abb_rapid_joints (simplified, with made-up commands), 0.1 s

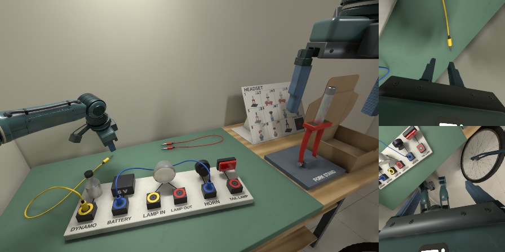R joints 152 36 -121 90 -43 101 -135, 396 -198 372, 1 0 -100, 0 -100 0, 110. L joints 101 48 -104 72 82 -70 -15, 630 374 106, 37 13 -92, 60 73 34, 31. Torso joints 263. Base. Head 6 27. Camera 121 9 462, 89 9 -45, 10 -100 0
T_ROB_R: MoveAbsJ [152.4,35.7,-121.1,90.2,-42.9,101.1,-134.8], v10, fine, tool0;
T_ROB_R: g_MoveTo 110.0;
T_ROB_L: MoveAbsJ [100.7,47.7,-104.4,71.9,82.3,-69.7,-14.9], v10, fine, tool0;
T_ROB_L: g_MoveTo 31.5;
Set_torso [263.2];
Set_base [0.0,0.0,0.0];
Set_head [5.7,26.5];

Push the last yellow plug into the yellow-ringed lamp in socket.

T_ROB_L: MoveAbsJ [96.3,50.2,-101.9,65.2,89.1,-64.2,-12.0], v300, fine, tool0;
Set_base [0.0,0.1,0.0];
